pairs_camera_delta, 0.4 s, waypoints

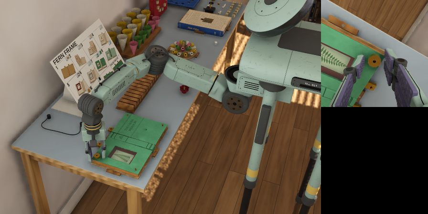R -248 183 1622, -1 77 64, -99 6 -9, 38. Base. Camera 1220, 1 -77 -63

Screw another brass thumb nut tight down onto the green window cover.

position x=+6 y=-31 z=+1 rotation rx=+0.1 ry=-6.8 rz=-5.6 | base forward=-1 left=+0 turn_left=+0.0
